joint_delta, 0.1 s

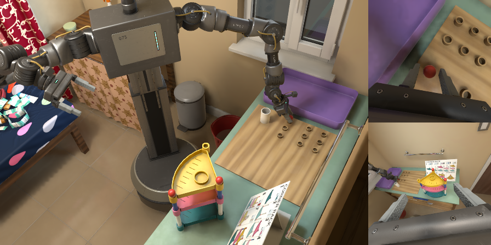R joints 100 67 -58 121 -62 23 -75, 488 -247 671, 42 74 -53, 87 -49 0, 110. L joints 50 70 -121 79 -8 -32 -23, 333 698 48, 27 45 -85, 86 -52 0, 46. Torso joints 905. Base. Camera 1391 -64 1444, -66 11 -75, 27 96 -10

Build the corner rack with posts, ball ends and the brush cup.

R500501500500500500500500 L494494500489505505502500 B500500500
